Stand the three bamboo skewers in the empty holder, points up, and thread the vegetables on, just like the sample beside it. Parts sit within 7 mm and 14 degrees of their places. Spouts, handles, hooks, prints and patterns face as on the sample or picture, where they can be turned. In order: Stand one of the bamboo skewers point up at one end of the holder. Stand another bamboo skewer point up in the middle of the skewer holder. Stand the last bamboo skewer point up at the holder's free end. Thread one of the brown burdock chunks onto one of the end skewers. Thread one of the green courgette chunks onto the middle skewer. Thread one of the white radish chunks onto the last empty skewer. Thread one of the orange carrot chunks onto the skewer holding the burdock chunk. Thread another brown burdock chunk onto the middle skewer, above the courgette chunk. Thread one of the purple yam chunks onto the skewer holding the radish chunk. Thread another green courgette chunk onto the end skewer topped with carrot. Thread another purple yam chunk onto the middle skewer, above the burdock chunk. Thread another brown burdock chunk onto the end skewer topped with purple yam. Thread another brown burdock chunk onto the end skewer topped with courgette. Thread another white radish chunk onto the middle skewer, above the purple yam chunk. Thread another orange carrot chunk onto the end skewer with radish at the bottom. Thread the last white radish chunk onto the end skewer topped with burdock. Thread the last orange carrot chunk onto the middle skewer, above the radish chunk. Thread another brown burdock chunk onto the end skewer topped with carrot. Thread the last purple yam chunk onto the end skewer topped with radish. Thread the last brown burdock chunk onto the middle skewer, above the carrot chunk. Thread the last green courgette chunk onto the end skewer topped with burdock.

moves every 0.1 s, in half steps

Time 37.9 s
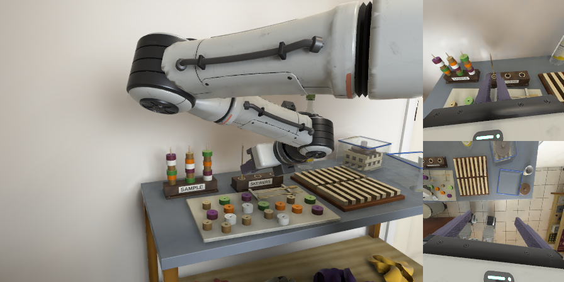C515 R631513414500600500599500514128e700458386 L524568435464553576590500543016e486504349

L508502496476474488500
L508504496476474486500
L508502496478474486500
L508504494478474484500
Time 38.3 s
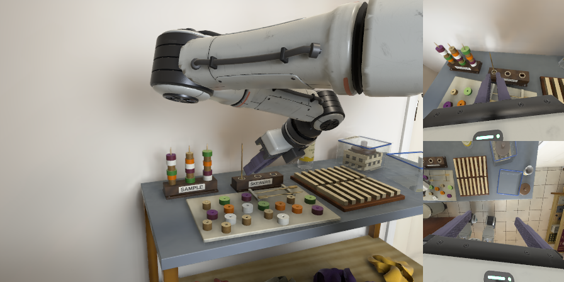C515 R631513414500600500599500514128e700458386 L525569434457569558580500560016e492502357

L508504494478474484500
L508502496480474482500
L508502496482474480500
L506504496482474480500e516494518
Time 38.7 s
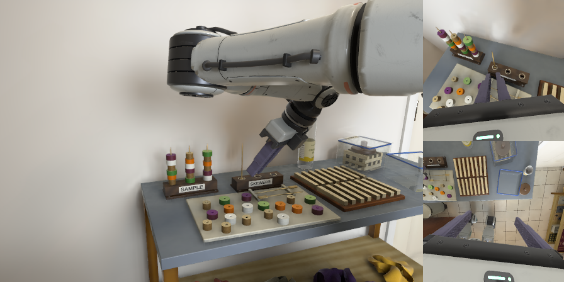C515 R631513414500600500599500514128e700458386 L527570433458583537567500574016e496501362

L506504496482474480500
L508502496484474478500
L508502496486474478500
L508504496486476478500
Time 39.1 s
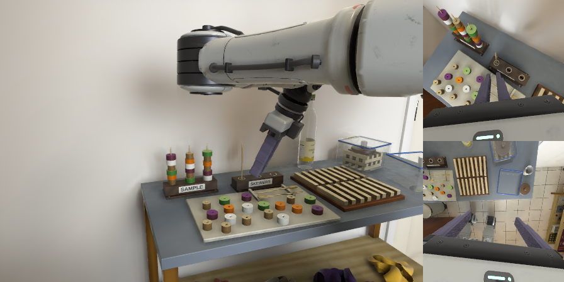C515 R631513413500600500599500514128e700458386 L529570432467592519551501586016e499501365

L508504496488476476500
L506502496490474476500
L506502496490474476500
L508504496490474476500
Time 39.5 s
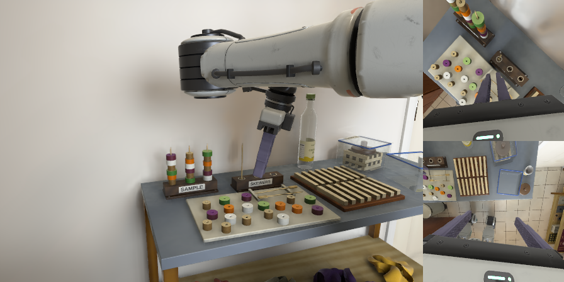C515 R631513414500600500599500514128e700458386 L530571431482598506534501594016e500502366

L508504496492474474500
L508502496494474474500e492502492
L506502496496474474500
L508504496498476474500
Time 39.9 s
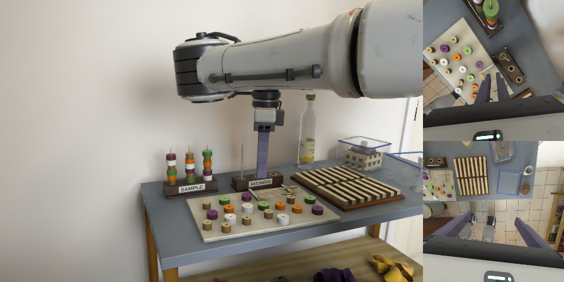C515 R631513414500600500599500514128e700457386 L532571430501600499515501599016e498504364

L508504496498476474500
L506502496498474474500
L508504496500474474500
L508504496502474474500
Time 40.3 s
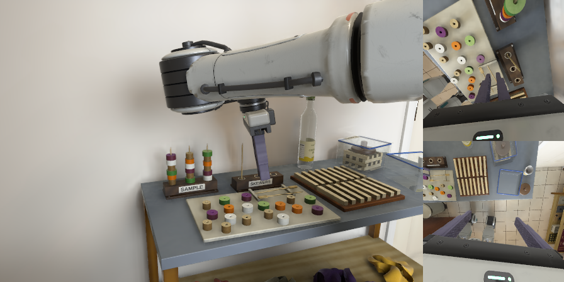C515 R631513414500600500599500514128e700458386 L534572429521598500495500600016e494507359

L508502496502474472500
L508502496504474472500
L508504496506476474500
L506502496506478476500
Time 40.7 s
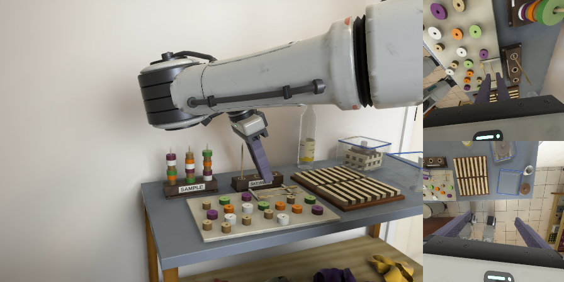C515 R631513414500600500599500514128e700458386 L535573428539592509477500597016e489510351

L506502496506478478500
L504502498504484484500
L502502498504490490500
L502500500
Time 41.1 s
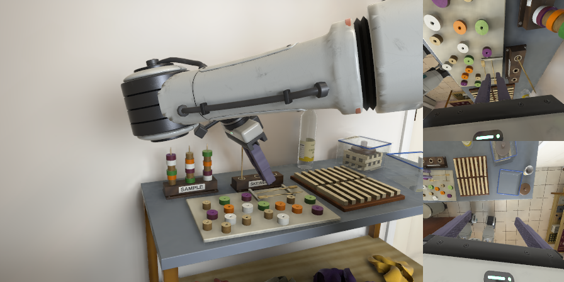C515 R631513414500600500599500514128e700458386 L536573428547587517466500594016e485512344

hold
hold
hold
L504508502
L506518502500502500500
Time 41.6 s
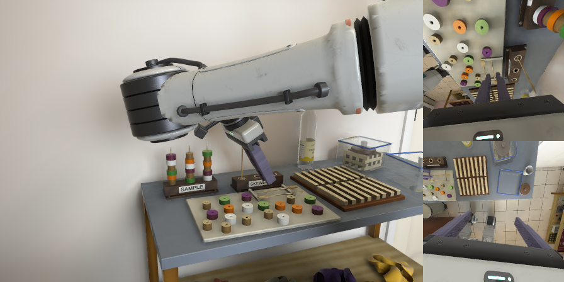C515 R631513413500600500599500514128e700458386 L537573428547587517466500594016e485513344

L504528502
L500534502
L500530500
L500520500
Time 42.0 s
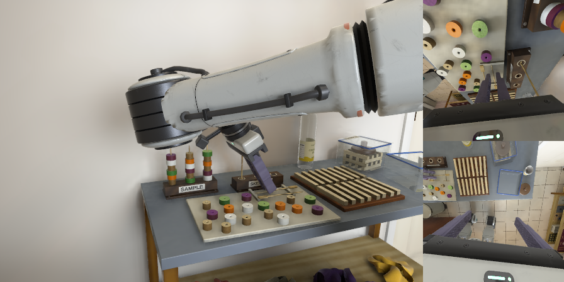C515 R631513414500600500599500514128e700458386 L537580428547587516467500594016e486515345

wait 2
L500500500
hold
L500500500500500500484
hold
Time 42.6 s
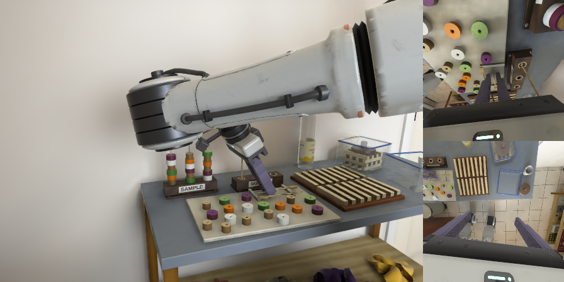C515 R631513414500600500599500514128e700458386 L537581428547587516467500594016e487516345

hold
hold
hold
hold
L500488500e496488500
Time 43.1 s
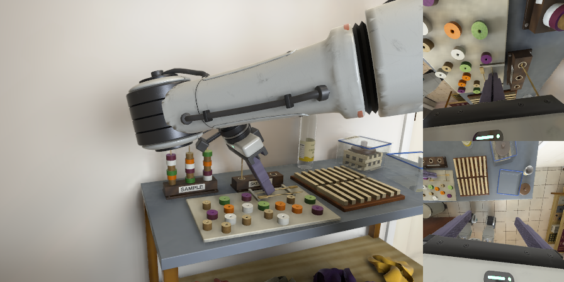C515 R631513414500600500599500514128e700458386 L537581428547587516467500594002e487516345

L500476500
L498470502498504504500
L498472502496508508500
L500478506496516514500
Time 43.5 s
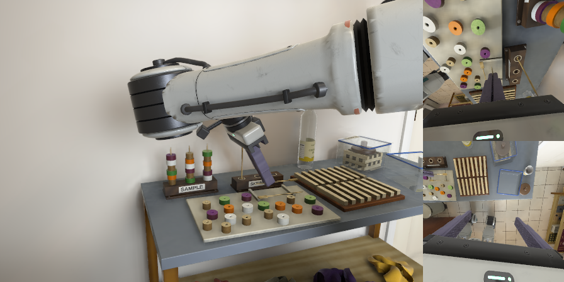C515 R631513414500600500599500514128e700458386 L537575429544589513471500596002e487513347

L498484508494522520500
L496486510494524524500
L496488510496524526500
L498488510498526526500
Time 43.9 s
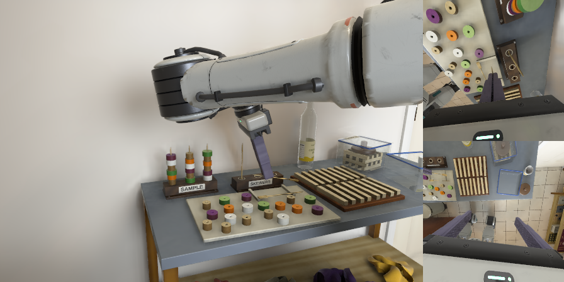C515 R631513414500600500599500514128e700458386 L536572431529596503489500599002e492509356

L498488510498526526500
L496486510498526526500
L496486510500526528500
L496488510502526528500
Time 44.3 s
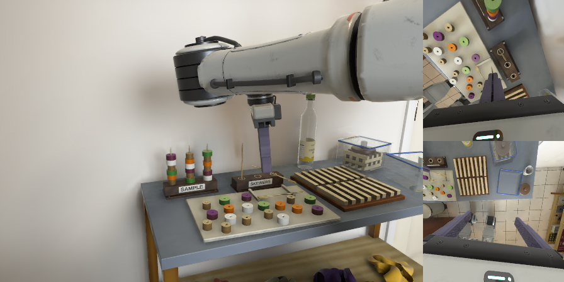C515 R631513414500600500599500514128e700458386 L536569433509600499509500600002e499505364

L498488510504526526500
L496486510504526526500
L496486510506526526500
L498488510506526524500e514480514
